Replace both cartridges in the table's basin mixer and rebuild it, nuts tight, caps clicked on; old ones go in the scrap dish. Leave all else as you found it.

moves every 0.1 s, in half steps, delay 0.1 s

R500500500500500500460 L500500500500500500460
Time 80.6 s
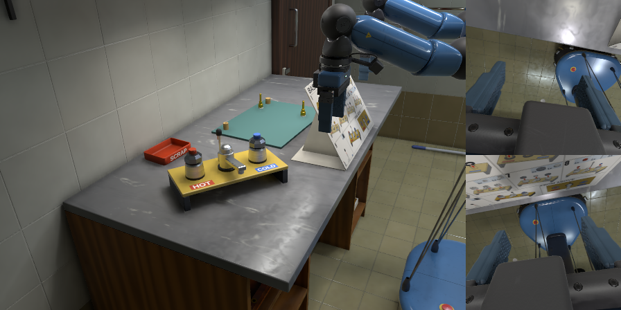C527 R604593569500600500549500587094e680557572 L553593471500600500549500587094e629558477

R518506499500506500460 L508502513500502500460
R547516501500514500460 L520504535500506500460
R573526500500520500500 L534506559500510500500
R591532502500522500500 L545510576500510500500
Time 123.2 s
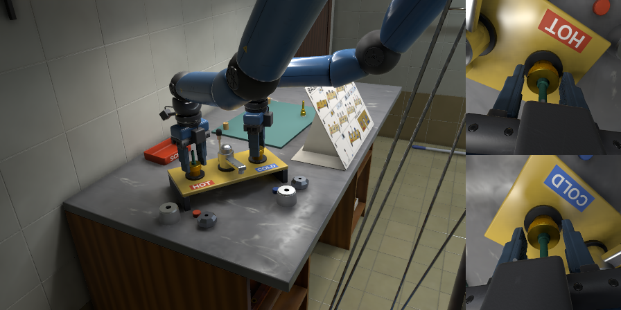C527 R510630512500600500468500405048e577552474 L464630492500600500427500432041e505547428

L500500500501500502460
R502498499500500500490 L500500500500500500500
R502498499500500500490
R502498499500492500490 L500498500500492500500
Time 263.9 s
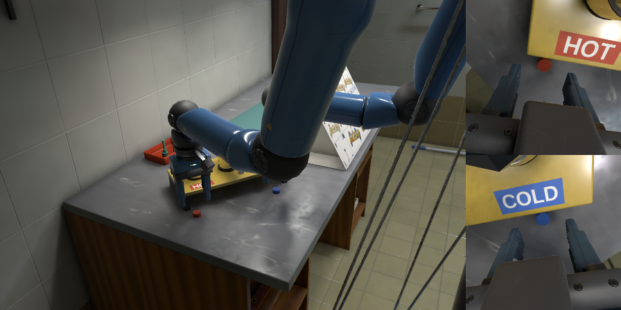C527 R521639488500600500591500541057e594576455 L467639464500600500592500540056e515574400

hold
hold
hold
hold
R500526500500500500479 L502524499500500500479
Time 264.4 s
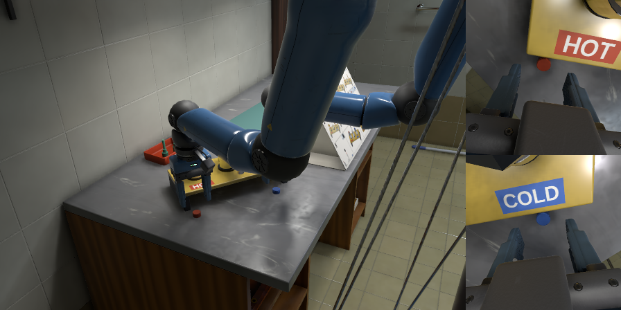C527 R521639488500600500591500541057e594576455 L467639463500600500592500540056e515575400

R501550502 L503548501
R501550502 L501552502
R498538501 L500540500
R498522501 L500522500
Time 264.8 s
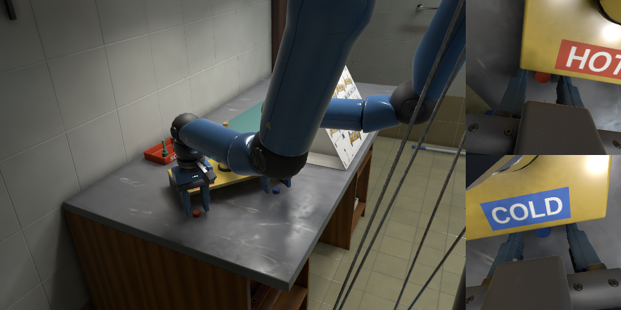C527 R521648488501600500591500541051e593576455 L467648464500600500592500540035e514574401

hold
hold
hold
R502500499
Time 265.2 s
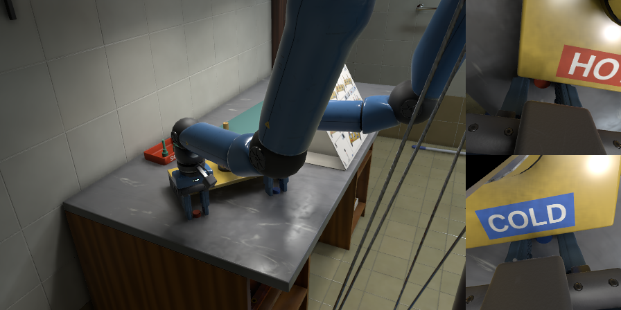C527 R521650488500600500591500541036e592575456 L467650464500600500592500540035e514574401

hold
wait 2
R500500500501500502464 L501500497500500500464
hold
L500500500
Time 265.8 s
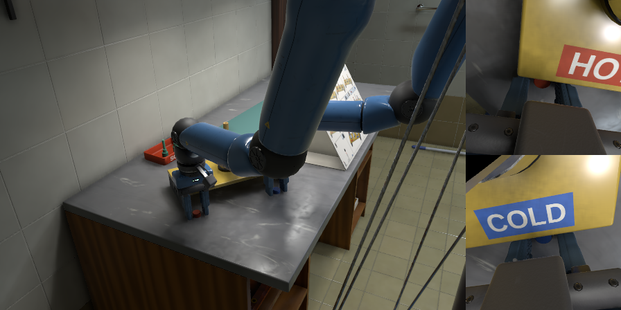C527 R521650488500600500591500541036e593576455 L467650464500600500592500540035e514574401

R500498500
hold
hold
R500490500 L500490500
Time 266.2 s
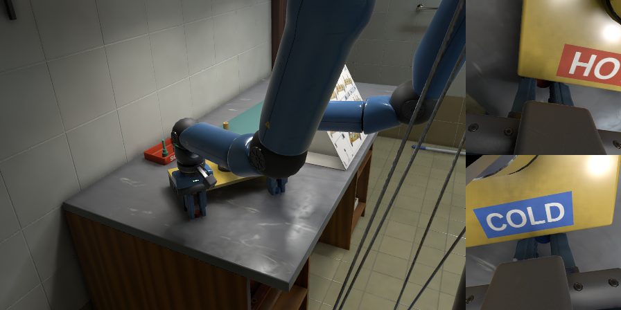C527 R521650488500600500591500541021e593576455 L467650464500600500592500540021e514574401

R500476500 L500474500
R500458500 L502458499
R501442497 L502442499
R500426500 L501426502
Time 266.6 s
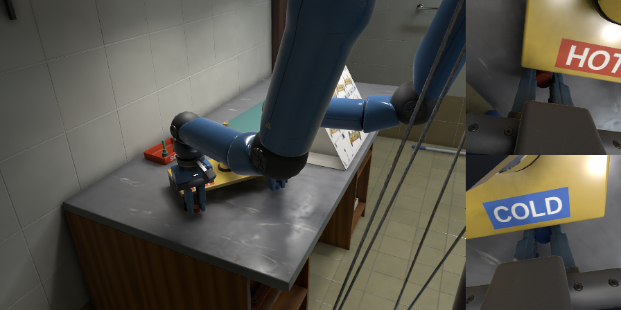C527 R521645488499600500591500541021e594576455 L467645464500600500592500540021e515574400

R499412505 L500410507
R492406514 L498404517
R486408524 L497406530
R480416542 L496416549
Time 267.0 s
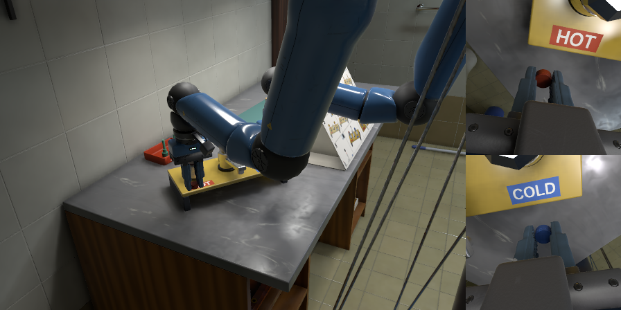C527 R520624490499600500591501541021e592575457 L467624466500600500592500540021e513573403

R473430557499502498500 L494430569
R468454568 L493454583
R463480575 L493480590
R468500568 L493500578
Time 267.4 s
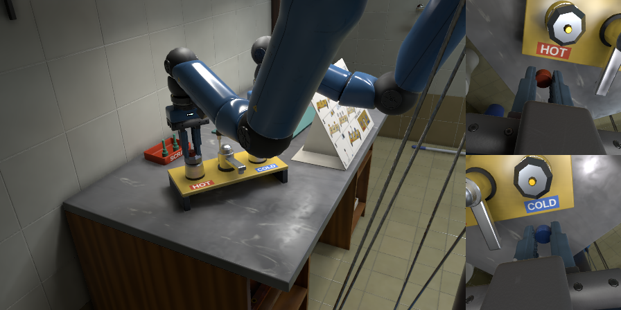C527 R514611503500600500592500540021e580569466 L466611482500600499592500540021e507566418

R477512548 L495512554
R487512526 L498514529
hold
hold
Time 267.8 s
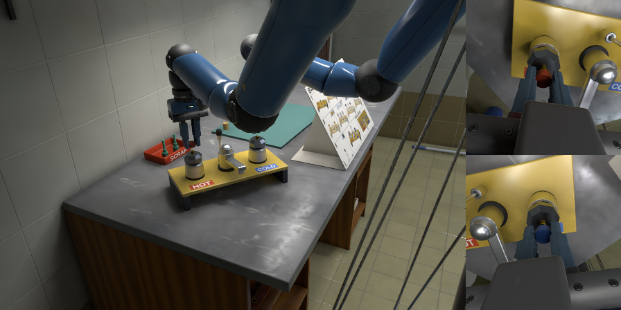C527 R510613512500600500592500540021e576566470 L465613492500600499592500540021e505562423

L501500497
R500500500
R500506500 L498506501
R500514500 L498512501
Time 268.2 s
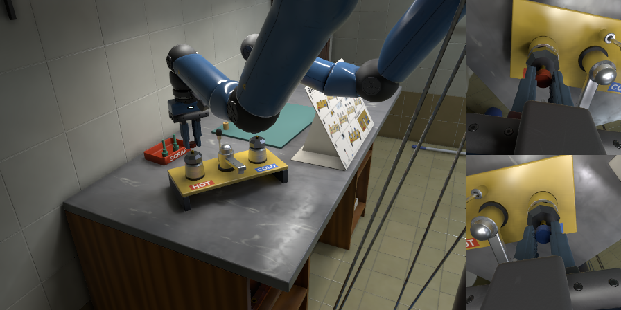C527 R510613512500600500592500540021e577567470 L465613492500600500592500540021e505562423

R500520500 L500518500
R500522500 L501522497
R502522499 L501524497
R502524499 L501528497
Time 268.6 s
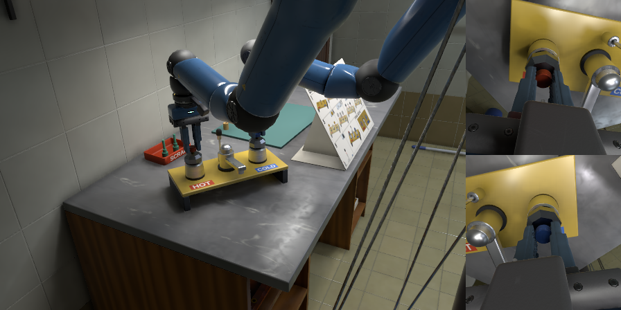C527 R510617512500600500592500540021e577567469 L464616492500600500592500540021e505562423

R500530500 L500538500500500500500
R500540500 L500538500
R500544500 L500544500
R500544500
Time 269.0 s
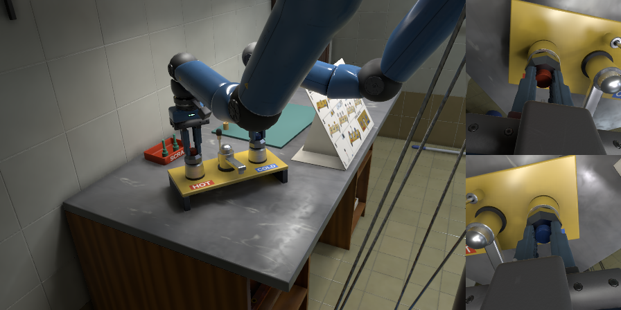C527 R510618512499600502592501540021e577566470 L464618492499600501592501540021e505561423

R500534500 L500536500
R500518500 L500520500
R500512500 L500512500
R500510500 L500510500
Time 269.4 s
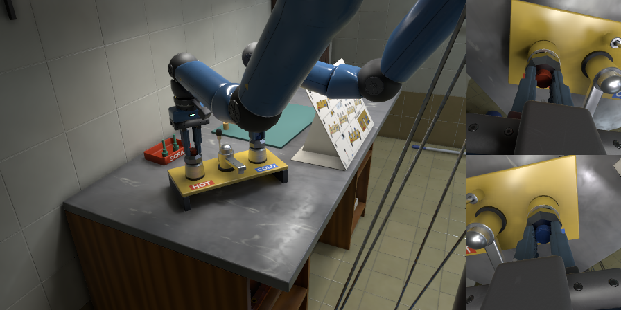C527 R510618512500600500592500540021e577567470 L464618492499600501592500540021e505562423

hold
hold
R500504500 L501504502
R500498500 L501498502
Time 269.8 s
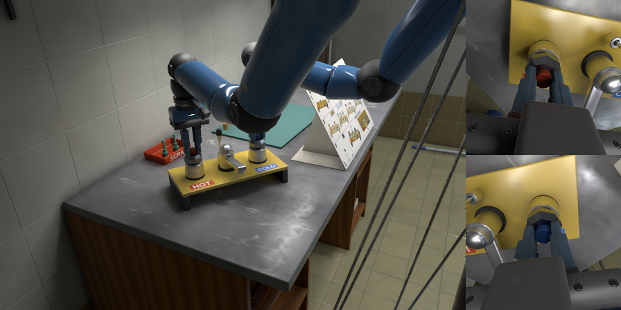C527 R510618512499600500592500540021e577567469 L464618492499600501592500540021e505562423

hold
R500496500 L500496500
hold
hold
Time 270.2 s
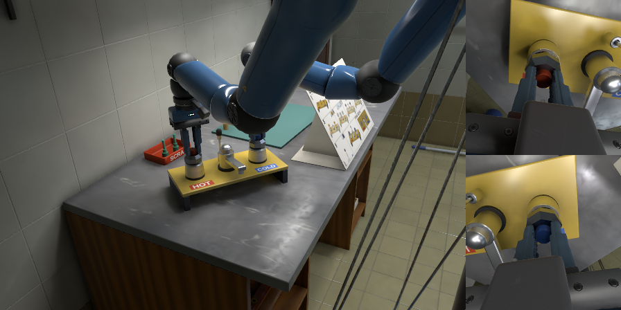C527 R510618512500600500592500540021e577567469 L464618492500600500592500540021e505562423

R500496500500500500523 L500496500500500500523
hold
hold
L501496502498500501500
hold
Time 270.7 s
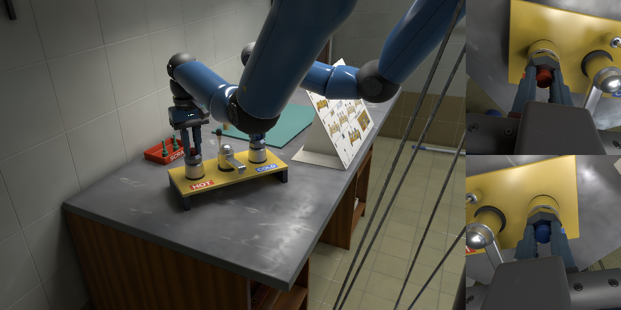C527 R510618512500600500592500540021e577567469 L464618492500600501592500540021e505562422

hold
R502502499 L501502497
hold
R502492499 L499492498
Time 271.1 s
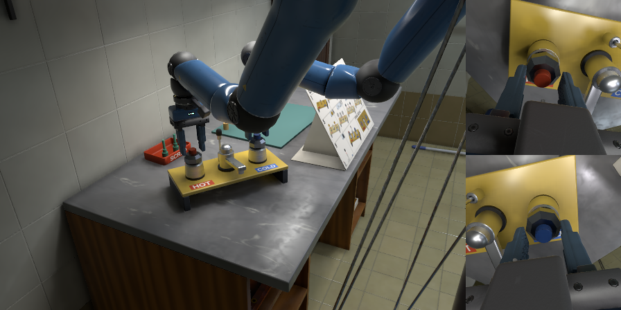C527 R510617512500600500592500540044e577567469 L465617492500600500592500540044e505562423

R502474499 L500474500
R504460491 L506460490
R512454472 L514454473
R519466457 L519466457
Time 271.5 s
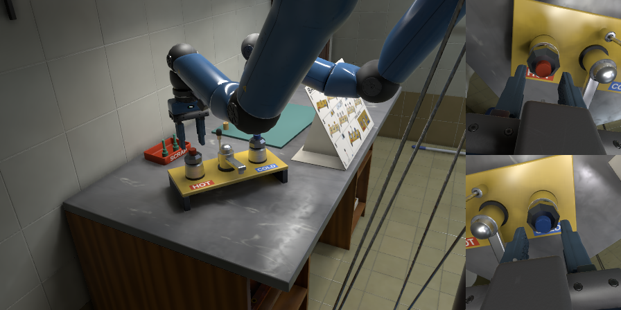C527 R510611510500600500592500540044e577567469 L465611491500600500592500540044e505562422

R523486449 L522486450
R518500459 L518500459
R509502481 L509504481
R501502497
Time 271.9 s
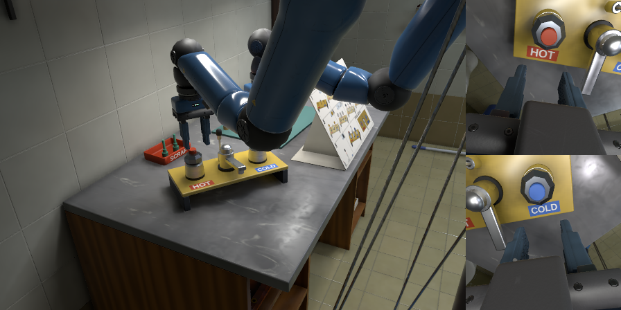C527 R514608501500600500592500540044e582570464 L469608481500600500592500540044e509568415

hold
hold
hold
L501498497
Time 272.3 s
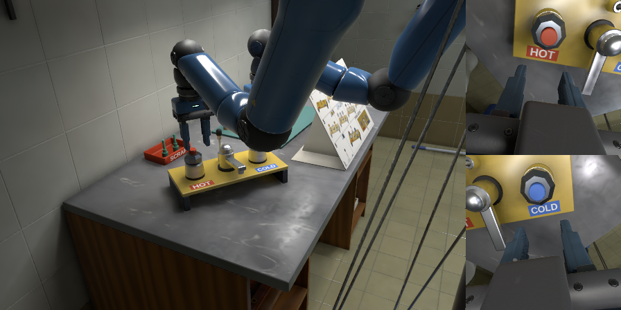C527 R514608502500600500592500540044e582570464 L469609482500600500592500540044e509568415

R502498496 L499496498
R501498497
hold
hold
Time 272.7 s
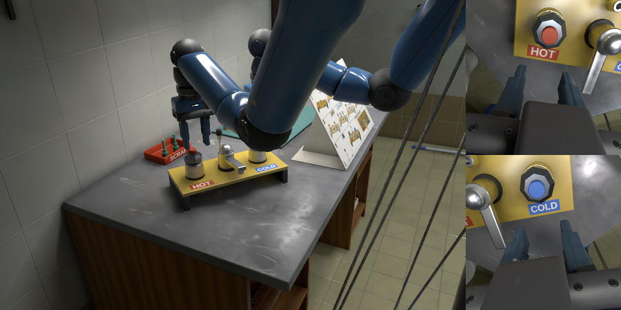C527 R514608501500600500592500540044e582571464 L469608482500600500592500540044e509568415

hold
hold
hold
hold
hold
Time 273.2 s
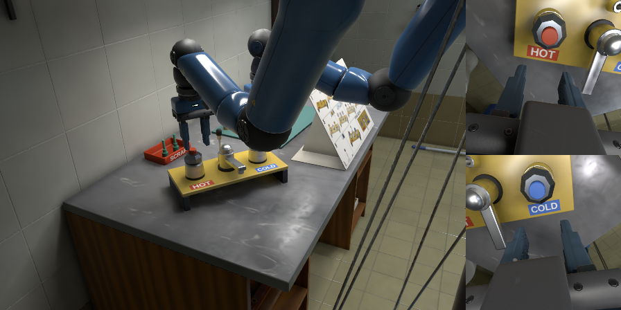C527 R514608501500600500592500540044e582571464 L469608482500600500592500540044e509568415

hold
hold
hold
hold
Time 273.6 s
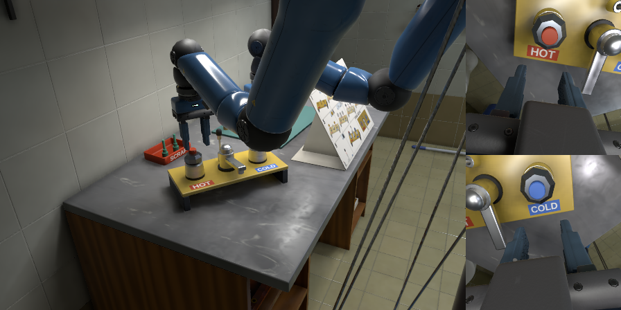C527 R514608501500600500592500540044e582571464 L469608482500600500592500540044e509568415

hold
hold
hold
hold
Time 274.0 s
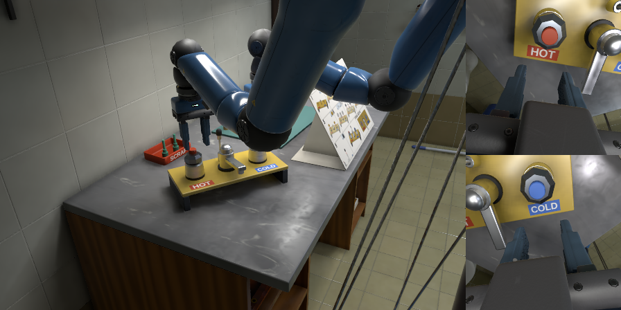C527 R514608501500600500592500540044e582571464 L469608482500600500592500540044e509568415

done
